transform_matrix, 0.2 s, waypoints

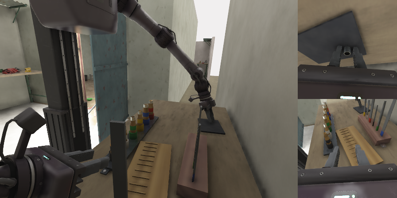R 305 -294 161, 16 91 -37, 98 -18 0, 38. L 582 379 23, 37 -13 -92, 34 94 0, 27. Base. Camera 505 -512 379, -33 90 -28, 94 34 2
right matrix: 0.069 0.984 0.161 0.305 0.368 -0.175 0.913 -0.294 0.927 -0.004 -0.374 0.161; gripper: 0.038
left matrix: -0.865 0.339 0.371 0.582 0.312 0.941 -0.132 0.379 -0.394 0.001 -0.919 0.023; gripper: 0.027
base: 0.000 0.000 0.000

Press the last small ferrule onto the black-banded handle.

left matrix: -0.865 0.338 0.371 0.582 0.312 0.941 -0.131 0.379 -0.394 0.002 -0.919 0.023; gripper: 0.000
